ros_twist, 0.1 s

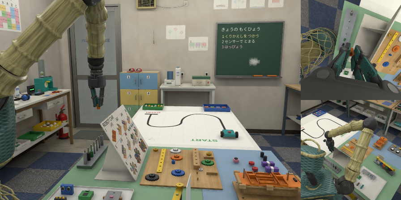R 582 -93 1047, 0 -1 -100, 68 -73 1, 13. Base. Camera -64 -1298 1309, 63 76 -18, 77 -64 -1

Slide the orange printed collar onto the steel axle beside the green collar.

twist: {linear: {x: -0.037, y: 0.070, z: -0.204}, angular: {x: 0.00, y: 0.00, z: 0.00}}
gripper: {position: 0.000}
cmd_vel: {linear: {x: 0.000, y: 0.000}, angular: {z: 0.00}}
